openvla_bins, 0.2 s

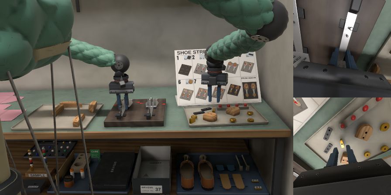R 309 8 1415, 5 95 29, 92 7 -39, 26. L -110 45 1462, 5 95 30, -99 2 10, 21. Base. Camera 507, -5 -96 -29

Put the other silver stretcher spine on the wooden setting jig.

128 128 128 128 128 128 61 128 128 129 128 128 128 1 128 128 128
